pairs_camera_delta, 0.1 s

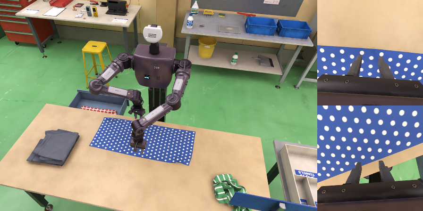R -166 108 1767, -1 72 70, -86 -36 36, 41. L -143 339 1571, -2 73 69, -98 -17 14, 39. Base. Camera 2217, 1 -70 -72

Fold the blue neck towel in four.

R: position x=+29 y=+10 z=+4 rotation rx=+0.9 ry=-4.8 rz=-5.1 | L: position x=-1 y=+3 z=+2 rotation rx=+0.5 ry=+0.1 rz=-0.1 | base forward=+0 left=+0 turn_left=+0.0
